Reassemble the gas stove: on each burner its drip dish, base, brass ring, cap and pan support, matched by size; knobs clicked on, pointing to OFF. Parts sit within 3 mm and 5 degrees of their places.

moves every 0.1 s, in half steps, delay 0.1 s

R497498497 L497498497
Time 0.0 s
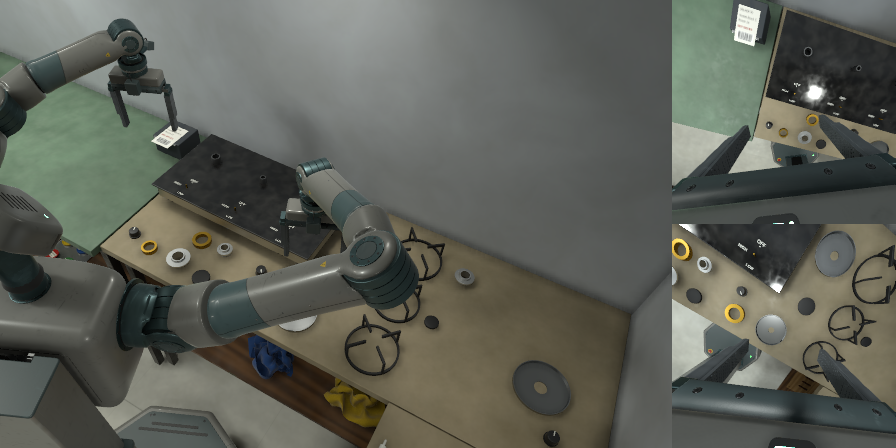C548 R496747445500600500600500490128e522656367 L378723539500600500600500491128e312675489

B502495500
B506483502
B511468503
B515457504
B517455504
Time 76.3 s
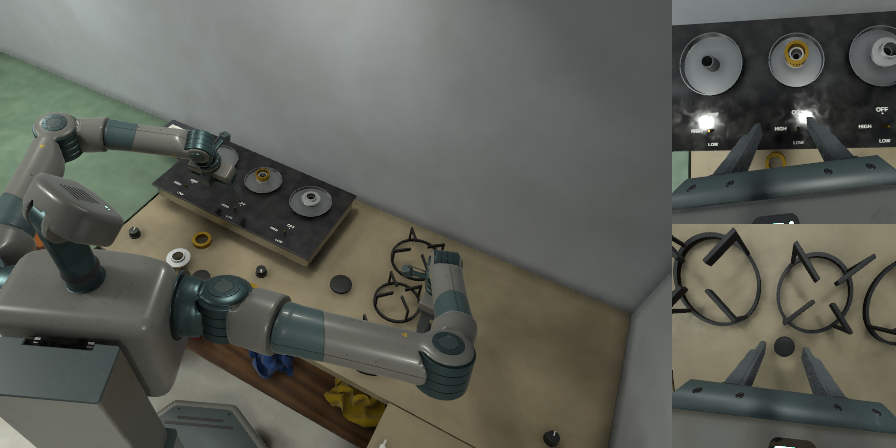C548 R574803430500600500550500587066e555706352 L427777527513595528592500460083e334703500

R499516498
R499524498
R499524498500500500489
R499520498
R499514498
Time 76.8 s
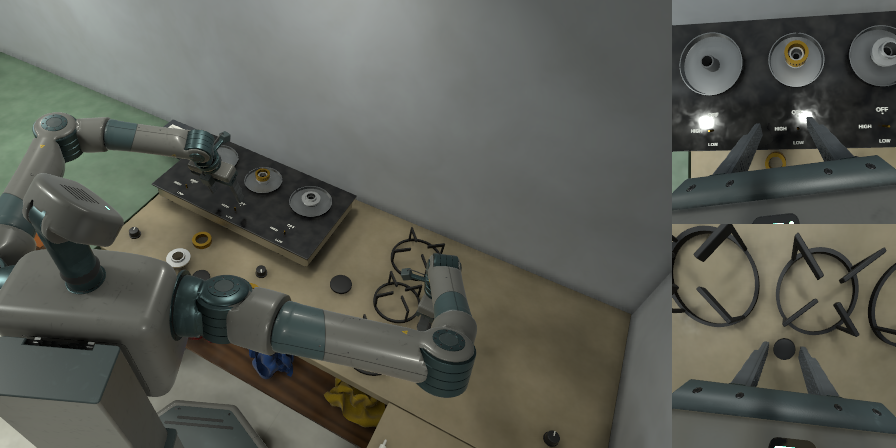C548 R574807430500600500550500587055e555706354 L427777527513595528592500460083e334703500

hold
hold
hold
R497496497500500500460
R497496497500500500460
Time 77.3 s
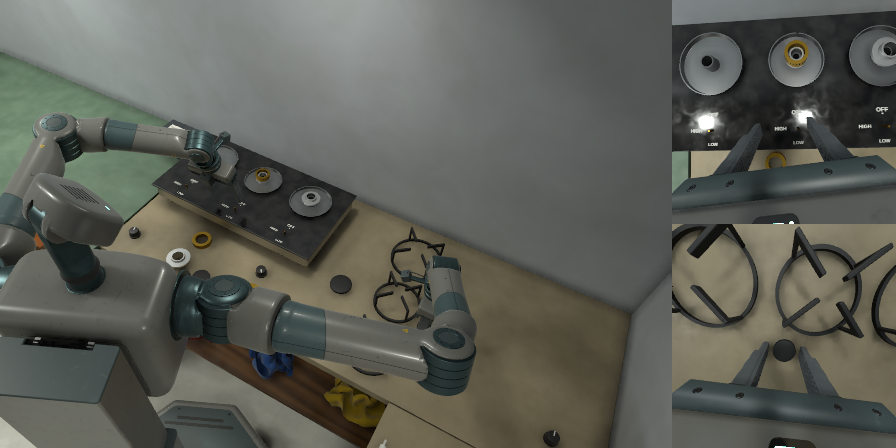C548 R574808430500600500550500587053e555707354 L427777527513595528592500460083e334703500

R497498497500500500460
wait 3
R497476500 L496488495
R496452501 L492482491
R492416506e495498481 L477488475500498500500
R483390511e496498485 L460504455500496500500
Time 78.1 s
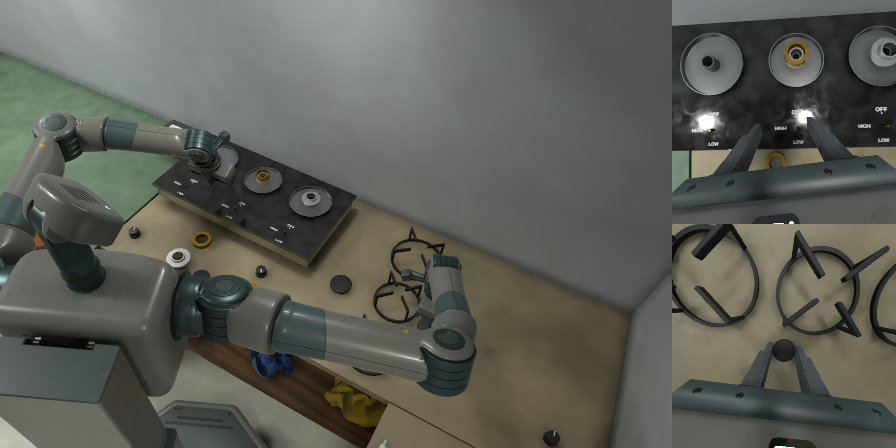C548 R574804431500600500549500587040e555706353 L427776526513595528592500460083e333702500

R468376527500498500500e499500496 L438526432500492500500
R450378544e506502516 L423542413500490500508
R433396563500496500500e513510544 L411552402500488500500
R422414578500496500500 L409556396500488500505
R412434588500494500500 L409558396500488500500
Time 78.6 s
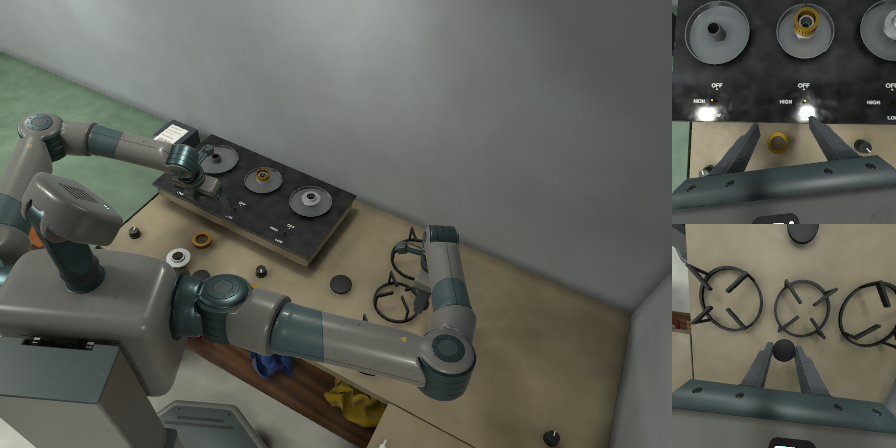C548 R567783437500600500549500587040e555706353 L416781513511595529594500465091e324703499

R406450593500494500500 L412558396498490501500
R400462596500494500500 L415558404498490501500
R399470597498494501500 L424554415498492501500
R397476598500494500500 L440546430498492501500
R397482601501494502500 L455532449500494500503
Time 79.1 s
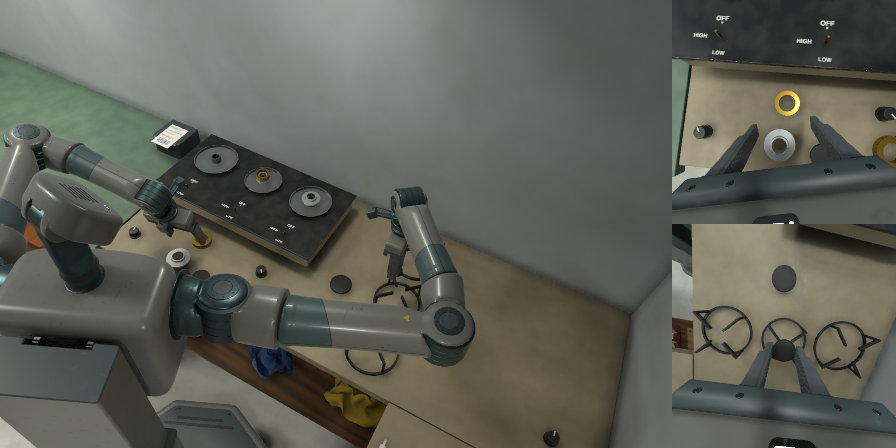C548 R547773458501600500545500589040e559710377 L397794492509595530596500472096e312713498

R397486601501494502500 L472520466
R397488601501494502500 L481510480
R397490598500494500500 L488504489
R395494600500492500500e477514638
R395494600 L496500495
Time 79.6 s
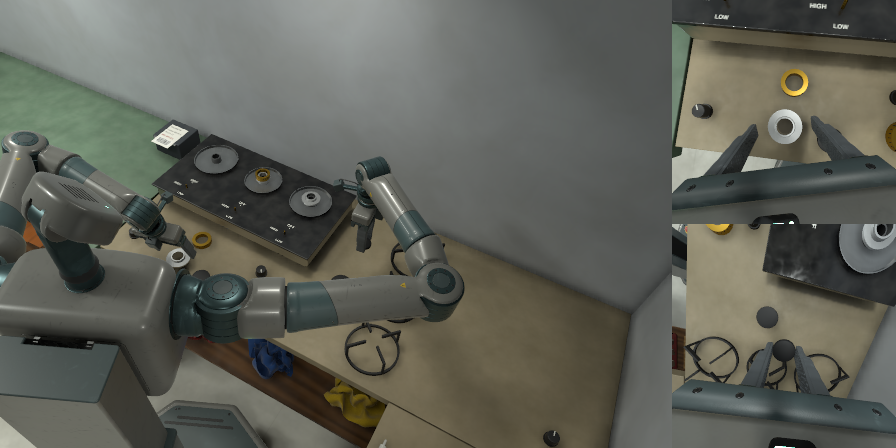C548 R528771477500600500541500591040e558713398 L392798487508595530597500474099e310716498

R397496601502494499500
R398496600502494499500
R398498600503494500500
R397500598501494502500
R395500600501494502500
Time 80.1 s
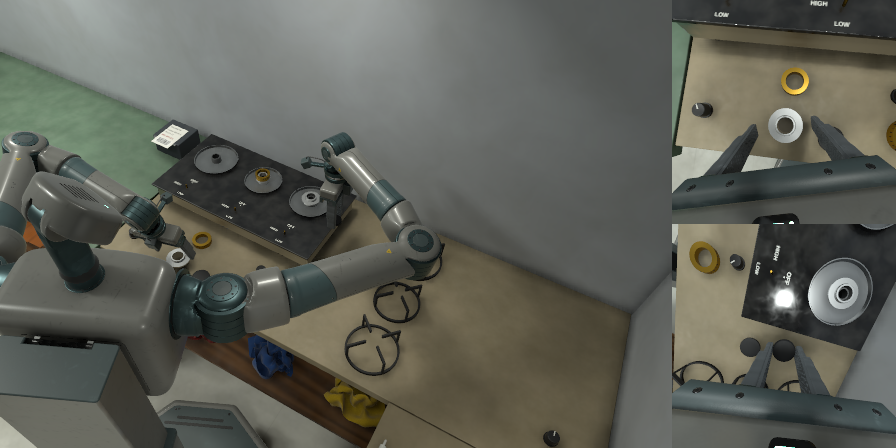C548 R508770498501600499537500593040e550715426 L392798486508595530597500474099e310716498

R395500600502492499500e426504621
R395500600502492499500e418498620
R395502600
R397502598503494500500
R398502600503494500500
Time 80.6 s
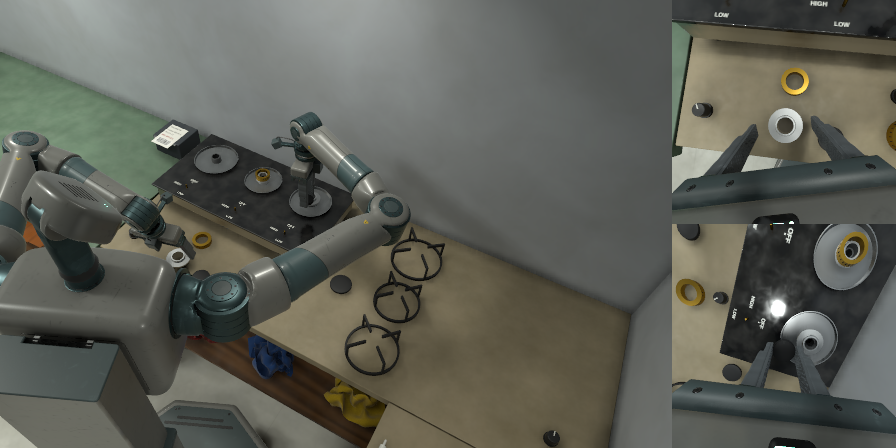C548 R487771519500600499532501595040e535716451 L392798486508595530597500474099e310716498

R398502600503494500500
R397504601502494499500
R397506598502494499500
R405506592502494499500
R414506581503494500500
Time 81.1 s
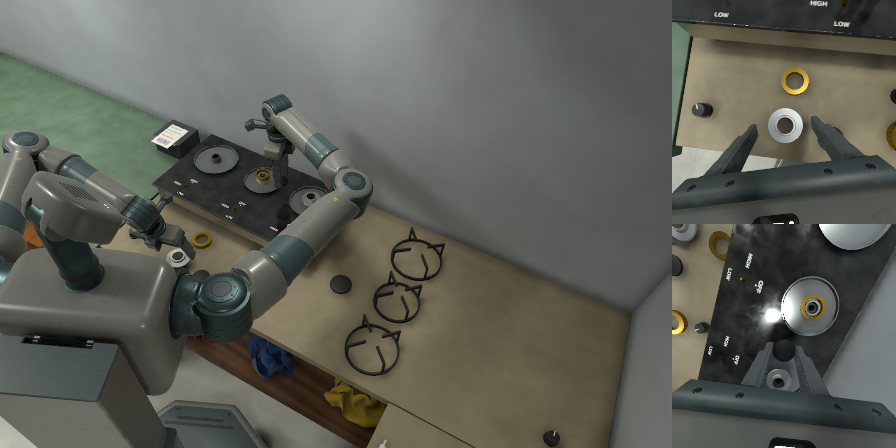C548 R464772542500600499528501596040e509716474 L392798486508595530597500474099e310716498

R434504562
R453504544
R472502529503498500500
R483500517
hold
